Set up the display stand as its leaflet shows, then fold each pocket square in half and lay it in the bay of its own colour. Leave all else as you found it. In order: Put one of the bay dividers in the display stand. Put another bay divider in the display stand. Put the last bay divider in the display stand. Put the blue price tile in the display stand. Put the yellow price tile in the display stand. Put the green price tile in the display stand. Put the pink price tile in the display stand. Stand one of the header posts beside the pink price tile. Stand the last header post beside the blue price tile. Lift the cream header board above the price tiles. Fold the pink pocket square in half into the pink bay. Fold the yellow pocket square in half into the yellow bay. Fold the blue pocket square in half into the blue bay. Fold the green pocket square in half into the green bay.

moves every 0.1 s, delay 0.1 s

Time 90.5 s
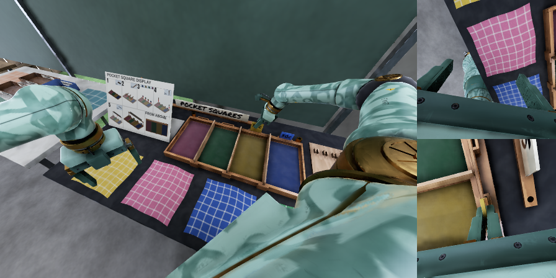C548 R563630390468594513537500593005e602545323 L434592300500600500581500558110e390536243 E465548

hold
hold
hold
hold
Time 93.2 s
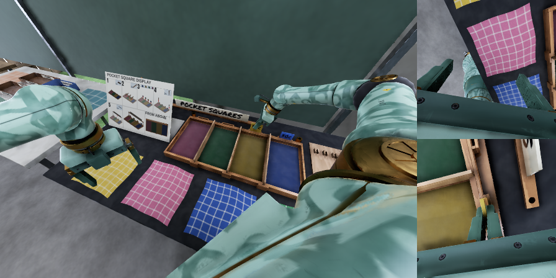C548 R563632390468594513537500593005e601545324 L434592300500600500581500558110e390536243 E465548

R500504500
R500504500
R500504499
R500504499
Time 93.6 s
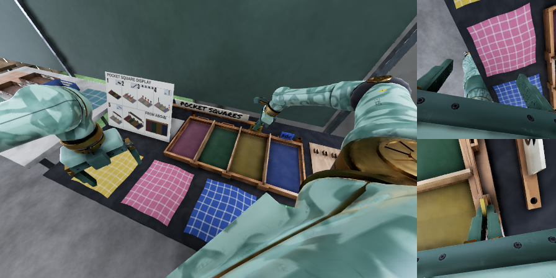C548 R563635390468594513537500593005e600546324 L434592300500600500581500558110e390536243 E465548

R500505499
R500506500
R500500500
hold
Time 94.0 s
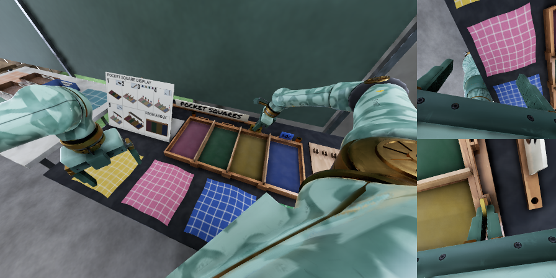C548 R563636391468594513537499593005e600547325 L434592300500600500581500558110e390536244 E465548

hold
hold
hold
hold
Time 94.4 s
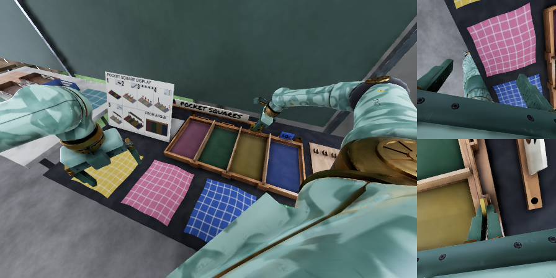C548 R563635390468594513537500593005e600546324 L434592300500600500581500558110e390536243 E465548

R500500499500499500519
hold
hold
R500499500
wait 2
R500497500
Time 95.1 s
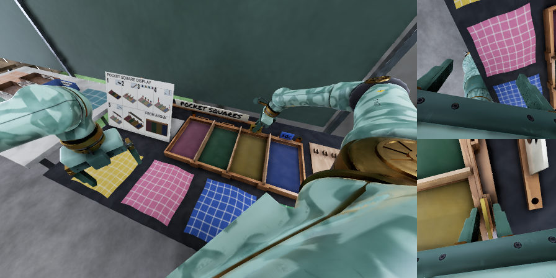C548 R563636390468594513536500593024e600546324 L434592300500600500581500558110e390536243 E465548

R500493500
R500488500
R501483499
R501476499
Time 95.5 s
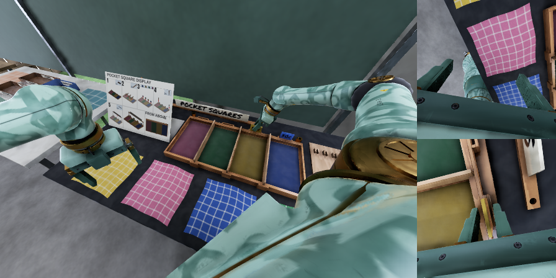C548 R563633390468594513536500593024e601546324 L434592300500600500581500558110e390536243 E465548

R501471499500501500500
R505471496499502500500
R511475491499504500500
R519483484499510499500
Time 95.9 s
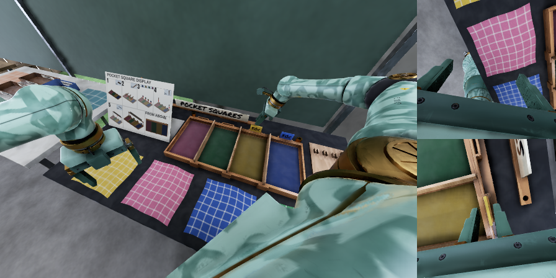C548 R563623390468594513537500593024e605543320 L434592300500600500581500558110e390536243 E465548

R527490477498515498500
R532495473497516498500
R533498472497517498500
R533499472498517498500e520497466
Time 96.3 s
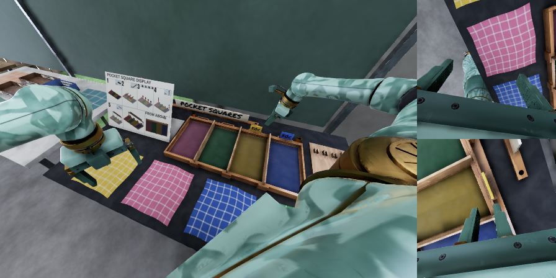C548 R575616380473595516555501584024e615540308 L434592300500600500581500558110e390536243 E465548

R534499471498516498500e517497467
R533499472497516499500e514497469
R533499472497516498500
R533499471497517498500
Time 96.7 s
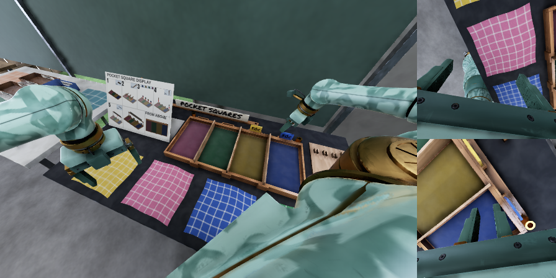C548 R589616368480596519574502567024e622539294 L434592300500600500581500558110e389536243 E465548

R533499471498517498500
R533499472498516498500
R534499472497516498500e505493471
R533499472497517498500e504495471
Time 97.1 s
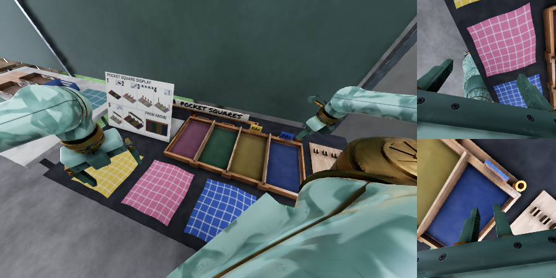C548 R602615357487597520587502549024e626534280 L434592300500600500581500558110e390536243 E465548

R533499471497517498500
R531500468497516499500
R529501466498515499500
R526502464499515499500e499494468
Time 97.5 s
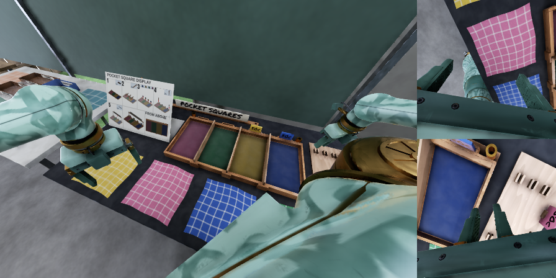C548 R619615343495598517598501522024e627531268 L434592300500600500581500558110e389536243 E465548

R524503461499515500500e497495467
R523504459499515500500e495493468
R522505458498514500500e494488473
R521505459498514500500e493478482
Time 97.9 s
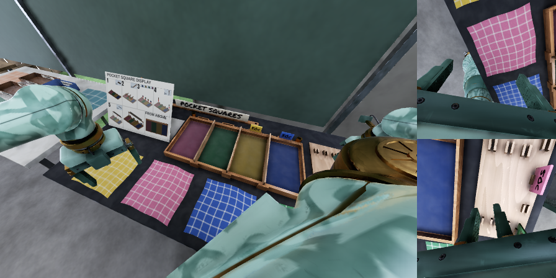C548 R630616326500599517600500499024e626528253 L434592300500600500581500558110e389536243 E465548

R522505458498514500500e492470490
R521505459499514501500e491470496
R519505463499513501500e492475500
R517505469499512500500e495482502
